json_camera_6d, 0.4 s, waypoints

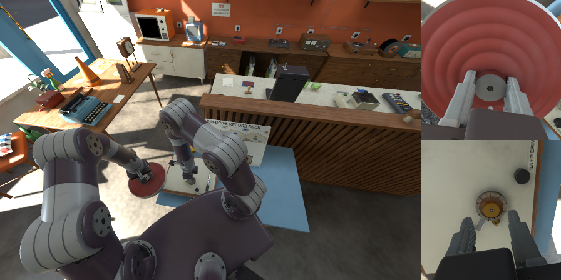R -111 210 809, 1 59 81, -5 81 -59, 42. L -345 200 755, -1 58 81, 87 -40 29, 38. Base. Camera 922, 0 -58 -81
{"right": {"position": [-0.111, 0.210, 0.809], "rotation": [0.999, 0.035, -0.034, -0.048, 0.807, -0.589], "gripper": 0.042}, "left": {"position": [-0.345, 0.200, 0.755], "rotation": [-0.493, -0.709, 0.504, 0.870, -0.398, 0.291], "gripper": 0.038}, "base": [0.000, 0.000, 0.000]}

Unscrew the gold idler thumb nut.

{"right": {"position": [-0.116, 0.239, 0.849], "rotation": [0.999, 0.033, -0.026, -0.042, 0.807, -0.589], "gripper": 0.042}, "left": {"position": [-0.344, 0.199, 0.753], "rotation": [-0.493, -0.710, 0.502, 0.870, -0.398, 0.291], "gripper": 0.027}, "base": [0.000, 0.000, 0.000]}
